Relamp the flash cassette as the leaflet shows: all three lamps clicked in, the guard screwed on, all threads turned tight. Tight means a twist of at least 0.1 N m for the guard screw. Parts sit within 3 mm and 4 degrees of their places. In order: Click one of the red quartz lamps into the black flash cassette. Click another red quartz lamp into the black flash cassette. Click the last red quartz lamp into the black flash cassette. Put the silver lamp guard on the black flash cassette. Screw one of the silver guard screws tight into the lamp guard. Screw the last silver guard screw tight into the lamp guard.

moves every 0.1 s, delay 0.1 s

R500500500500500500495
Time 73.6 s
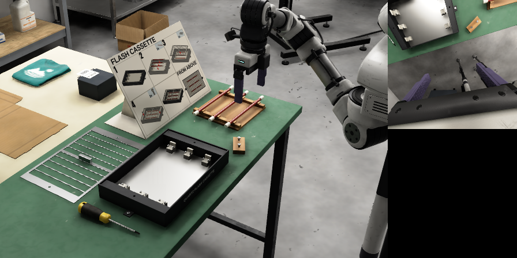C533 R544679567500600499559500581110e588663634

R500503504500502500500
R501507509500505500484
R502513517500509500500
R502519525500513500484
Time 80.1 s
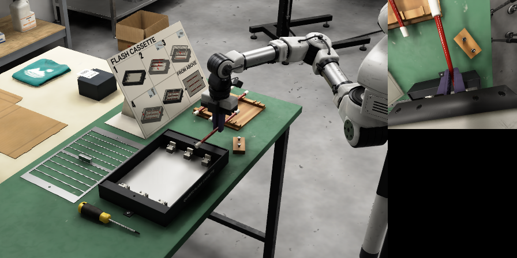C533 R523740608500600500583500444009e602684651

R474500450500499500500
R474500450
R474500450500499501500
R474500451
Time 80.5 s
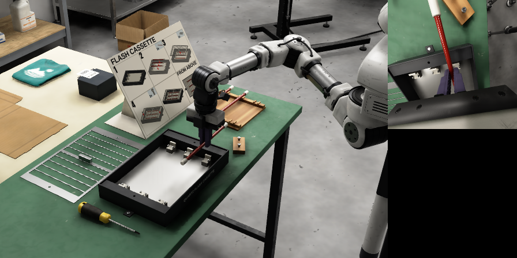C533 R512740586500600500584500445009e583683641

R474500452500499501500
R476505455
R479510461500499500500
R486511472
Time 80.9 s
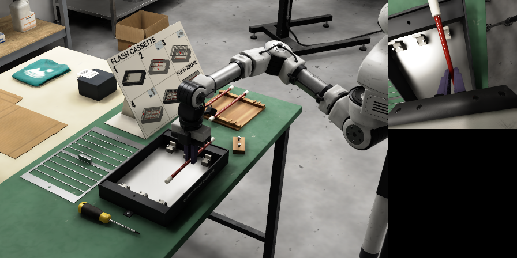C533 R501742566500600501584500446009e567683628

R492509483
R496504493499500501500
hold
hold
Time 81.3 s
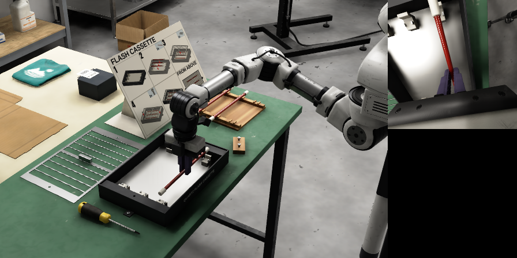C533 R499744562500600500585500447009e564685625

R500500500
R500501500
R500506500
R500511500
R500514500
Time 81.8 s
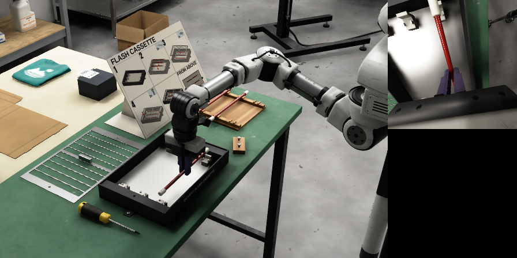C533 R499746562500600500585500447009e563686625

R500513500
R500511500
R500510500
R500509500
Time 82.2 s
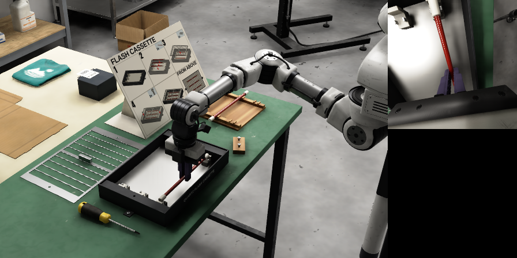C533 R499752562500600500585500447009e563688626

R500508500
R500509500
R500511500
hold
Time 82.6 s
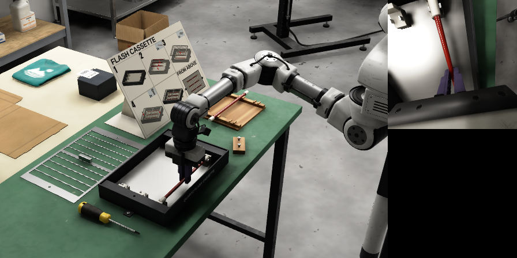C533 R499753562499600500584501446009e563689626

hold
R500507500
R500503500
R500500500
R500497500
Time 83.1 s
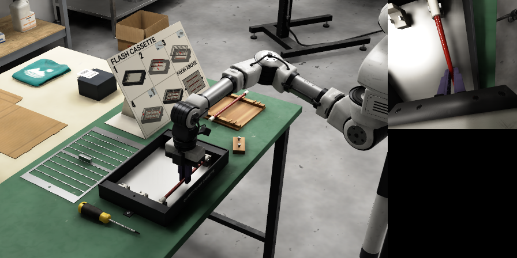C533 R499753562499600500584500446009e563689626

R500496500
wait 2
R500498500
R500500500500499500513
hold
R500500500500500500500
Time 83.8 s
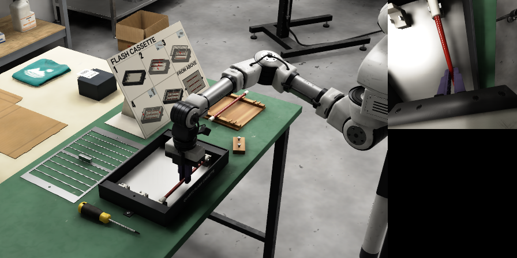C533 R499753562500600500585500447009e563689626

hold
R500499500
R501492500
R501483502
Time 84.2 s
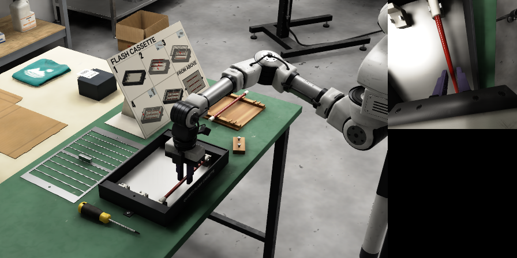C533 R499752562500600500585500447022e563688626

R503473509
R506468519500500500503
R512478533
R516492544500501500505
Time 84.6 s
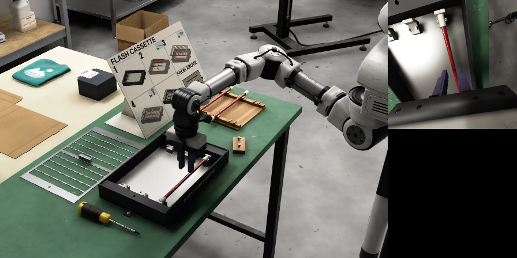C533 R501740568499600500585501447022e570683631

R517499549
R518500550500501499507
R518501550500501499500
R517501550
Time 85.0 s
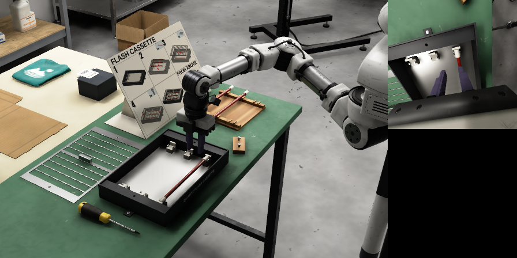C533 R509740589500600500584500445029e585683643

R517500550500501500500
R518500549500501500503
R518500549
R517500550501501499500
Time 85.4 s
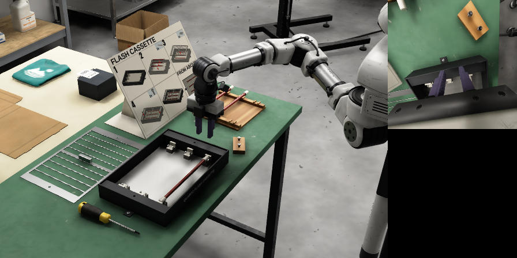C533 R516740611499600499583500445032e600685651

R517500550
R518500550500501500500
R518500550500501500500
R517500549
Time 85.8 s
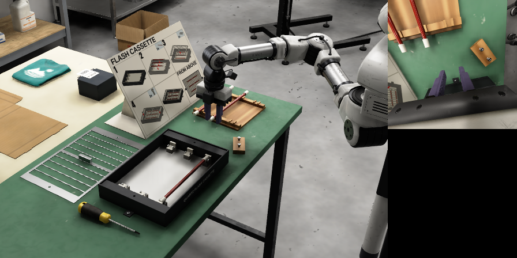C533 R524740633500600500582500443032e613686655

R517500549
R517501550500501500500
R517505550
R517510548501501500500
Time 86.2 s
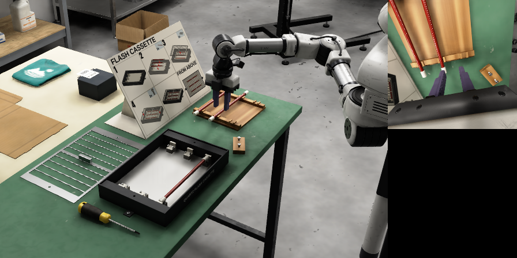C533 R532740654500600499582500443032e623689657

R515515542
R513517536500501500500
R509514526
R505510515
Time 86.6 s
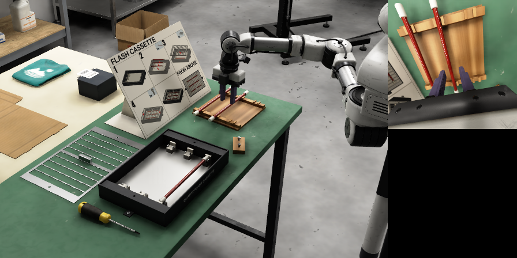C533 R538746672500600499581500441032e628693658

R502504506
hold
hold
hold
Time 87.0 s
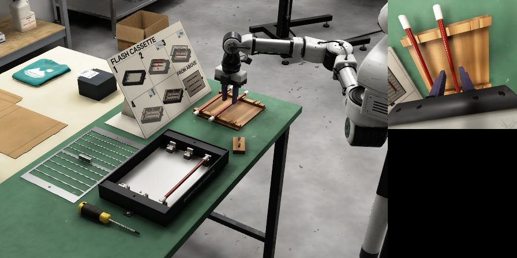C533 R539748674500600500581500442032e628693658

R500505500
R500509500
R500511500
R500511500
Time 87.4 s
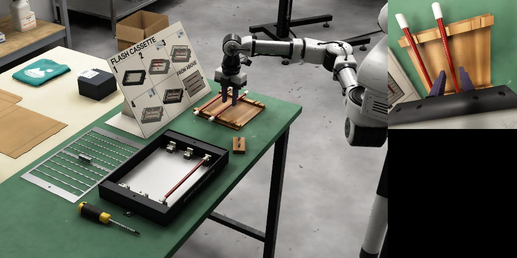C533 R539751674500600500581500442032e628695658

R500510500
R500507500
R500503500501500500500
R500501500
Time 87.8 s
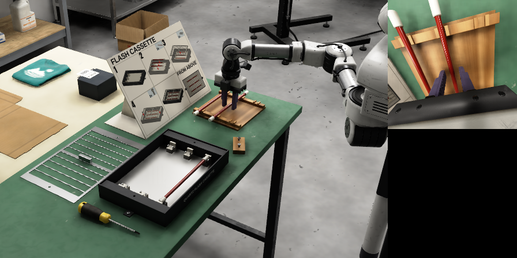C533 R539754674500600500581500442032e628696659

hold
R500500500500500500468
hold
hold
hold
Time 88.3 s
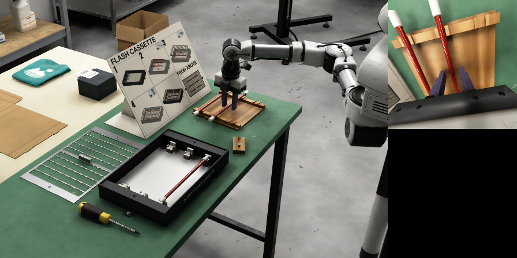C533 R539754674500600501581501442022e628696659

hold
hold
hold
hold
R500492500
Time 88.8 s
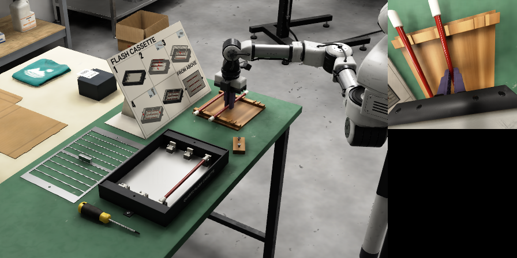C533 R539754674500600501581501442009e628696659

R500482499
R497470494
R493465487e493485497
R486474473e487488497
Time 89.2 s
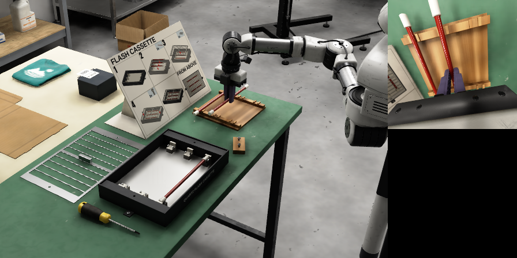C533 R538743671499600501581501441009e627691658

R480488460499499499500e481493497
R476496455e478496497
R476499454500499500500
R476500454
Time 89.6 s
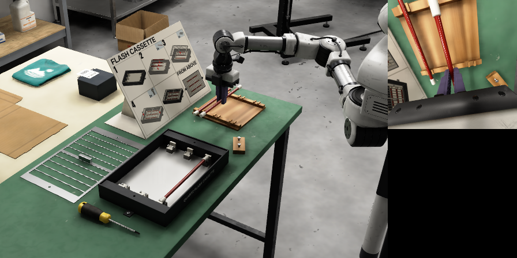C533 R528740653500600501582500443009e618688656

R476500454499499500500
R476500454
R476500454500499500500
R476500454500499501500
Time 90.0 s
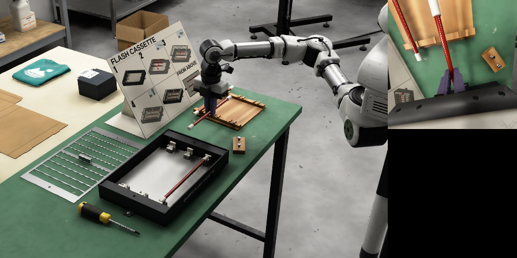C533 R517740633501600500583500444009e605687653

R476500454499499501500
R476500454499499500500
R475500454500499500500
R475500454
